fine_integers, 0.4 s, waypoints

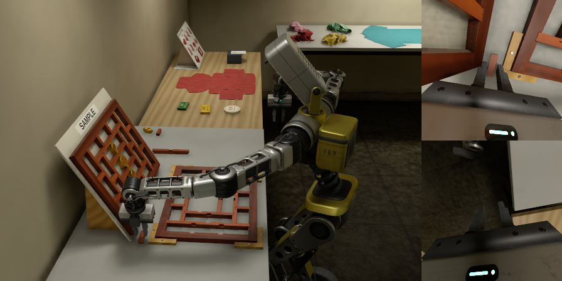R 290 -320 97, -1 0 -100, 91 41 -1, 29. L 424 617 35, 7 -15 -99, -91 -42 0, 22. Base. Camera -379 1510 1028, 44 -76 -48, -87 -49 -2
29035,-32039,9673,-17045,-26311,31,2901,42445,61686,3530,25650,-16383,2233,2208,0,0,0

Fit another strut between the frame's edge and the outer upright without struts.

29031,-32042,9671,-17004,-26285,-60,2901,42445,61703,1980,25654,-16393,2236,2208,-2,3,4
